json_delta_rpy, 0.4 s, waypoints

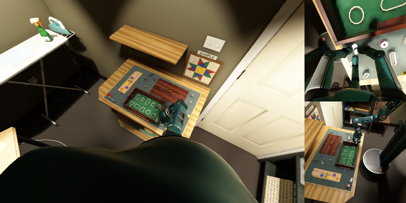R 437 115 50, -2 12 -99, 63 -77 -10, 17, tips 0 -17 153, 14 8 152, -14 8 153. Base. Camera 92 30 918, 47 22 -86, 43 -90 0

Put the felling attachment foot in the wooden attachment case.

{"arm": {"position": {"x": -0.9, "y": -0.4, "z": -17.0}, "rotation": {"roll": -0.3, "pitch": 0.3, "yaw": 0.5}, "grip": 0.12, "index": {"index_x": 0.5, "index_y": -0.2, "index_z": 0.1}, "middle": {"middle_x": -0.5, "middle_y": -0.2, "middle_z": 0.1}}}
